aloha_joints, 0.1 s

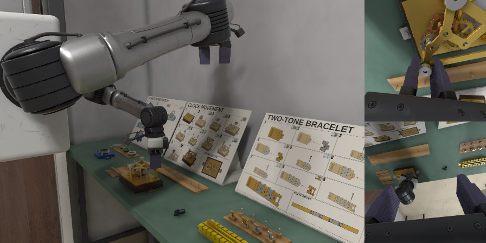R joints 108 1 -84 52 -79 106 -126, 607 21 452, 0 0 -100, 0 -100 0, 94. L joints 77 40 -101 114 73 -77 -127, 436 147 87, 0 0 -100, 42 91 0, 21. Torso joints 356. Base. Camera -39 -776 424, 53 83 -17, 84 -54 -2
[1.349, 0.693, -1.756, 1.997, 1.276, -1.348, -2.222, 0.23, 1.882, 0.020, -1.469, 0.912, -1.384, 1.842, -2.208, 1.00, 0.356, 0.000, 0.000, 0.000]

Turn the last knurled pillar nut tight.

[1.350, 0.694, -1.757, 1.997, 1.277, -1.347, -2.228, 0.35, 1.882, 0.020, -1.470, 0.912, -1.384, 1.842, -2.208, 1.00, 0.356, 0.000, 0.000, 0.000]
